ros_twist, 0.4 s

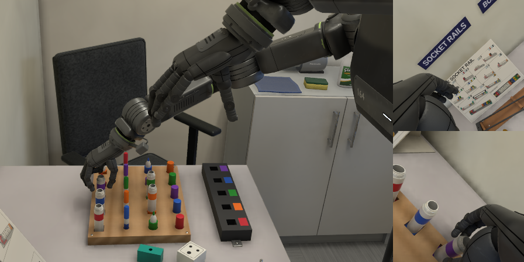R 673 -204 60, 0 0 -100, 99 13 0, 29, tips 13 19 105, 20 60 105, 5 61 105, -9 34 55, -17 33 50. L 529 266 465, 0 0 -100, -100 0 0, 81, tips 13 10 103, 18 -89 104, 3 -90 105, -11 -90 102, -24 -88 86. Base. Camera 621 836 720, -15 -89 -43, -99 13 7

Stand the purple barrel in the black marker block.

right_twist: {linear: {x: 0.000, y: 0.000, z: -0.010}, angular: {x: -0.02, y: 0.01, z: 0.00}}
right_gripper: {position: 0.030}
right_thumb: {thumb_x: 0.000, thumb_y: 0.000, thumb_z: 0.000}
right_index: {index_x: 0.000, index_y: 0.000, index_z: 0.000}
right_middle: {middle_x: 0.000, middle_y: 0.000, middle_z: 0.000}
right_ring: {ring_x: 0.000, ring_y: 0.000, ring_z: 0.000}
right_little: {little_x: 0.000, little_y: 0.000, little_z: 0.000}
left_twist: {linear: {x: 0.000, y: 0.000, z: 0.000}, angular: {x: 0.00, y: 0.00, z: 0.00}}
left_gripper: {position: 0.081}
left_thumb: {thumb_x: 0.000, thumb_y: 0.000, thumb_z: 0.000}
left_index: {index_x: 0.000, index_y: 0.000, index_z: 0.000}
left_middle: {middle_x: 0.000, middle_y: 0.000, middle_z: 0.000}
left_ring: {ring_x: 0.000, ring_y: 0.000, ring_z: 0.000}
left_little: {little_x: 0.000, little_y: 0.000, little_z: 0.000}
cmd_vel: {linear: {x: 0.000, y: 0.000}, angular: {z: 0.000}}
